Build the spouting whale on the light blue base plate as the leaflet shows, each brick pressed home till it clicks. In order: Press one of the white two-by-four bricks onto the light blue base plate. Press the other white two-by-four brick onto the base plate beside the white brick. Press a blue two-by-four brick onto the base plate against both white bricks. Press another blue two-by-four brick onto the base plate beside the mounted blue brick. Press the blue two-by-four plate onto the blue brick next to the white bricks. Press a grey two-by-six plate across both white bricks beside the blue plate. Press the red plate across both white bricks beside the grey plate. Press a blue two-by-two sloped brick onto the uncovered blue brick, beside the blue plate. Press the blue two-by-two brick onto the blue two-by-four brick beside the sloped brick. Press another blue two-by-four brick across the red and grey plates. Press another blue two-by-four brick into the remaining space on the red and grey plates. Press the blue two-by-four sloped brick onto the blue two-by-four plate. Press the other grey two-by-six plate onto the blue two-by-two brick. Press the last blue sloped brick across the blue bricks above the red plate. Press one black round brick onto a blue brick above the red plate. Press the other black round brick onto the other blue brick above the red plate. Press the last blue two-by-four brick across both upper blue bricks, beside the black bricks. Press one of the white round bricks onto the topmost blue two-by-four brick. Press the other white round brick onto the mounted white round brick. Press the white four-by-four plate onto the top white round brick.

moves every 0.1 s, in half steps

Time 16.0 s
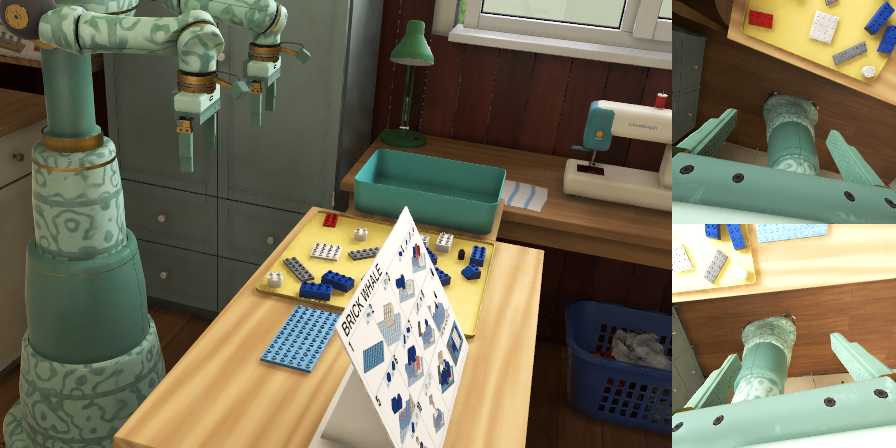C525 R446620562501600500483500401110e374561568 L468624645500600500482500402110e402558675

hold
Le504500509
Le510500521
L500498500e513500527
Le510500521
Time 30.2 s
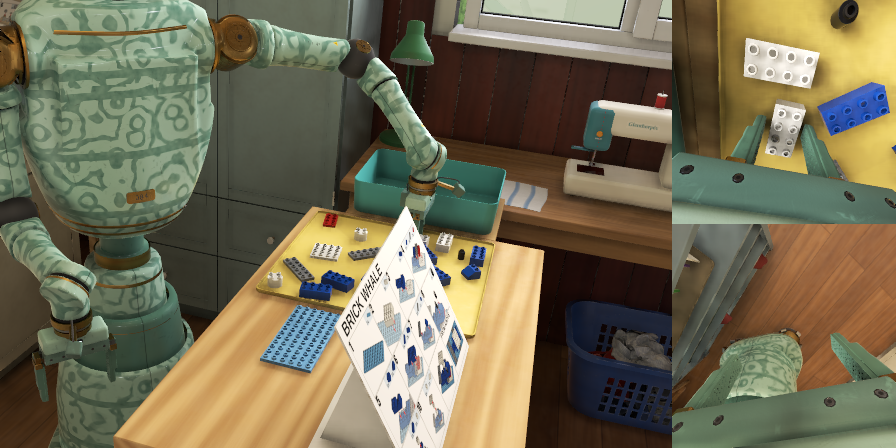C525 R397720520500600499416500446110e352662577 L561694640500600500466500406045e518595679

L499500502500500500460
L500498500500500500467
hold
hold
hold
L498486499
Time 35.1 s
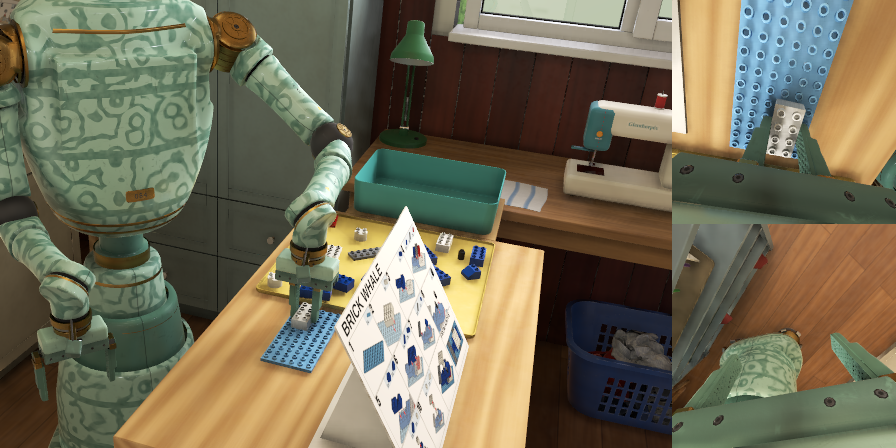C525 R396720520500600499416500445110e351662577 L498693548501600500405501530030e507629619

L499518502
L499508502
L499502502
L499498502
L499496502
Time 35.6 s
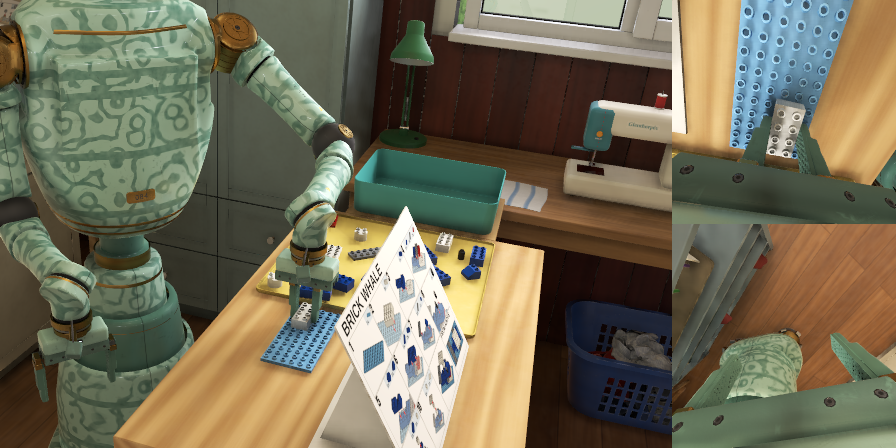C525 R397720520500600499416500446110e351662577 L498693548501600500405501530030e508629620

hold
hold
hold
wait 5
L499502502500500500510
hold
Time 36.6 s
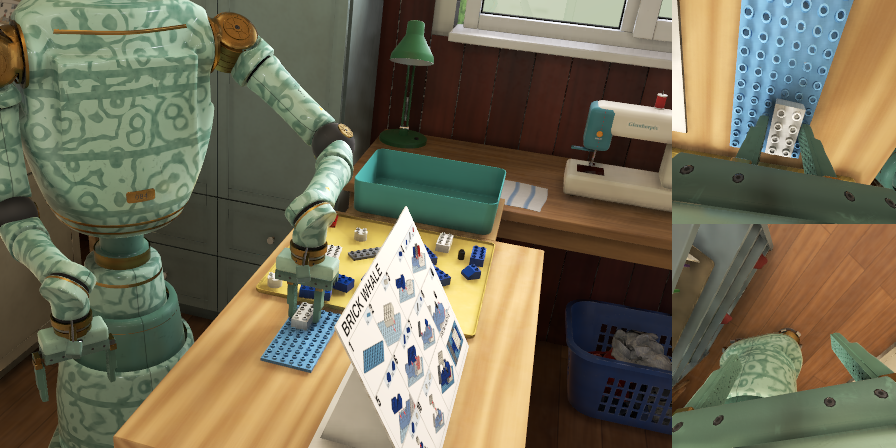C525 R397720520500600499416500446110e351662577 L498693548501600500405500530039e508629620

hold
hold
L500498500
L500486500
L500470504
L502460523
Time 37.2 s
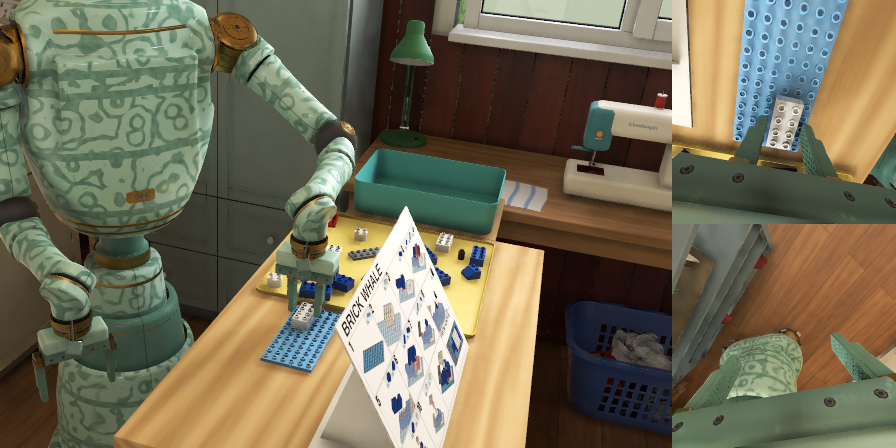C525 R397720520500600499416500446110e351662577 L498689549501600500405501530040e509627620

L503458548500498500500
L508464582500492500500
L514472610500484500537
L522478621502472501500
L526484623502464501500
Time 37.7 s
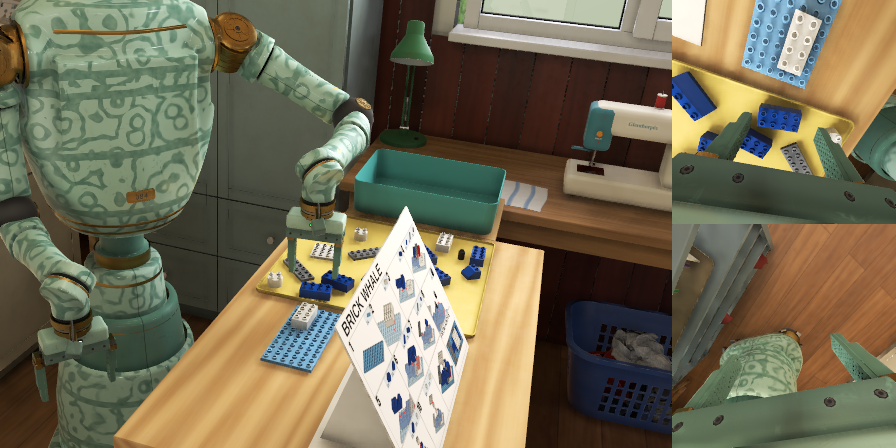C525 R397720520500600499416500446110e351662577 L502680574501600500401501515077e518620642

L536488621502458501500
L544490618502454501500
L553490614502450501500
L560492608502450501500
L572494603502452501500
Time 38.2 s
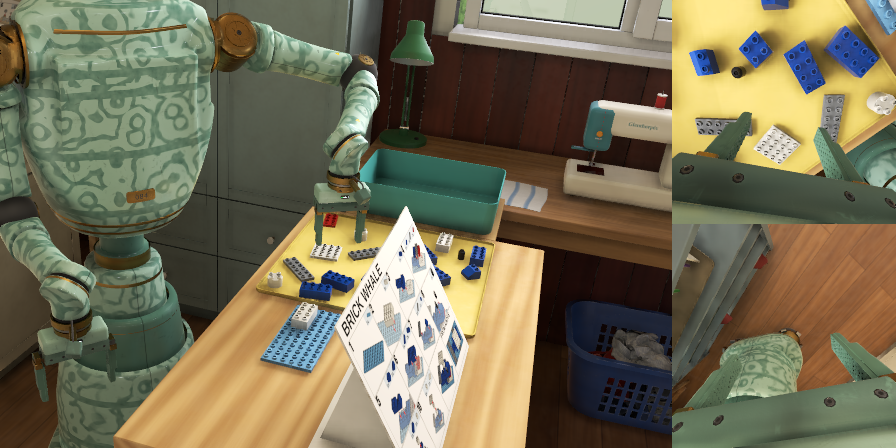C525 R397720520500600499416500446110e351662577 L516678605500600500404501471077e520603671

L580496596500452500500
L589498587500452500500
L595498579500452500500
L602500569500452500500
L607504562500452500500
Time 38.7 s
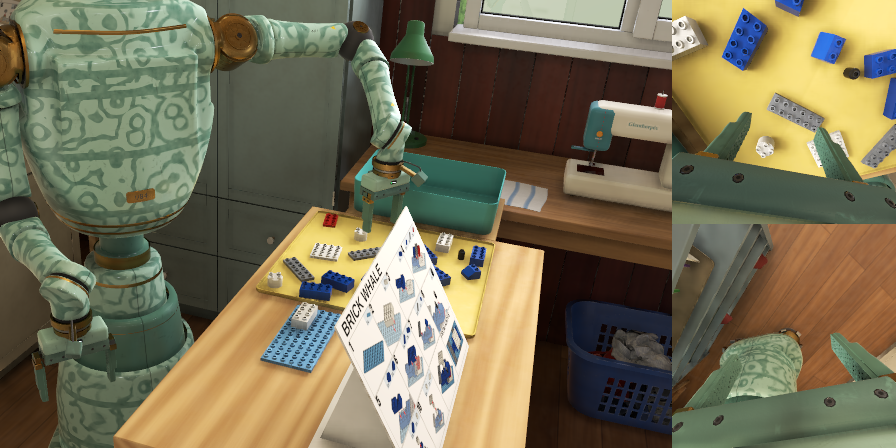C525 R396720520500600499416500446110e351662577 L541678627500600500427500432077e517586683

L610506553500452500500
L614508545501452498500
L614512537501456498500
L610516530500460500500
L590522520500468500500
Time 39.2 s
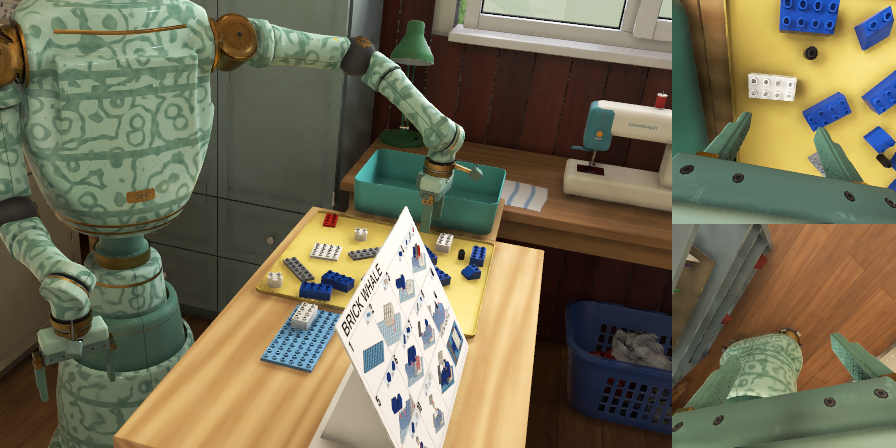C525 R397720520500600499416500446110e351662577 L571681638499600500460499408077e519594679

L567524513501478498500
L539520506502486496500
L518516500501492498500
L505510498
hold
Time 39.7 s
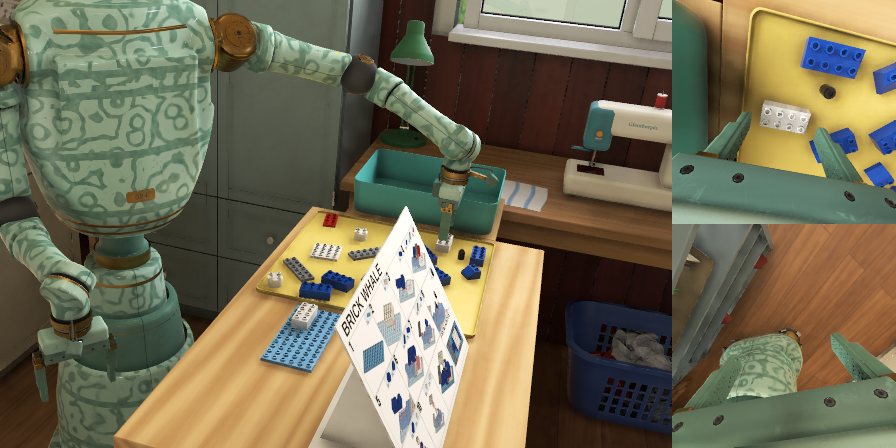C525 R397720520500600499416500446110e351662577 L579686639499600500470499405077e520602671

hold
hold
L498512499501500498500
L498526499
L500532500
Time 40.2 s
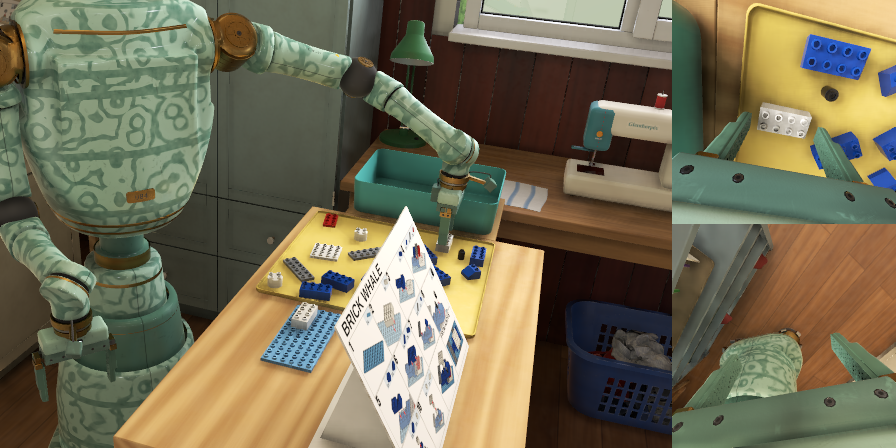C525 R397720520500600499416500446110e351662577 L579689639500600500469500405077e520604670

L500528500
L500522500
L499514502
hold
L500500500
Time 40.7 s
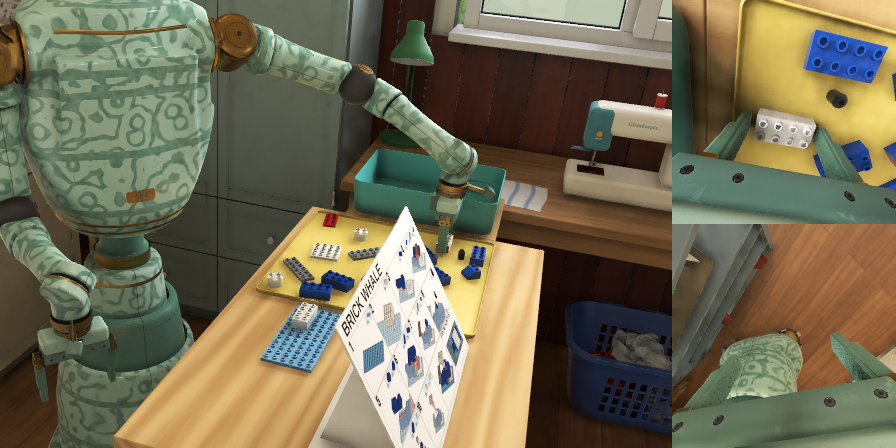C525 R397720520500600499416500446110e351662577 L579694639500600500469500405077e520607668

L500498500501500498460
L500498500500500500460
L500498500500500500460
L500500500500500500490
L500500500500500500490
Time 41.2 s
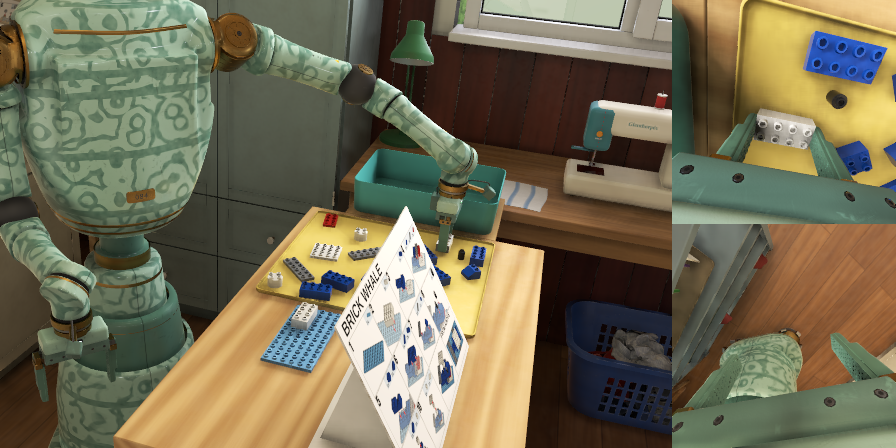C525 R397720520500600499416500446110e351662577 L579694639500600500469500405062e520607668

L498498499500500500490
hold
L499500502
hold
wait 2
L500484500
